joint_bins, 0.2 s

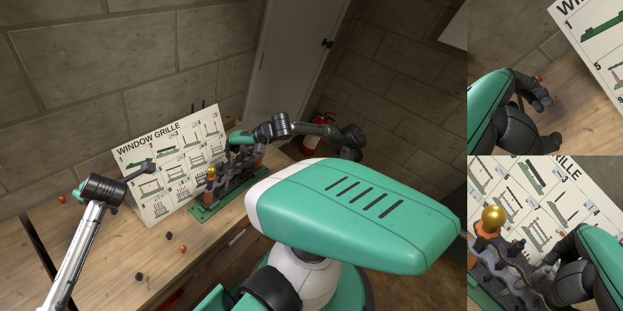R joints 109 70 -66 136 82 -81 53, 436 -151 207, 3 6 -100, 96 27 5, 0, tips 15 37 124, 16 58 125, 7 44 67, -10 41 59, -20 38 56. L joints 136 69 -100 118 82 -77 51, 524 235 214, 1 -1 -100, -100 1 -1, 35, tips 15 -22 124, 24 -72 125, 6 -72 125, -10 -40 66, -22 -39 59. Torso joints 155. Base. Camera 98 321 815, 41 -57 -71, -71 -69 15

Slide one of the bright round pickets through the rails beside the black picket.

128 128 128 128 128 128 128 1 127 123 130 127 133 130 128 128 128 128 128 128 127 127 128 128 128 128 128 128 128 128 93 128 128 128 128 128 128 128 128 128 128 128 128 128 128 128 128 128 128 128
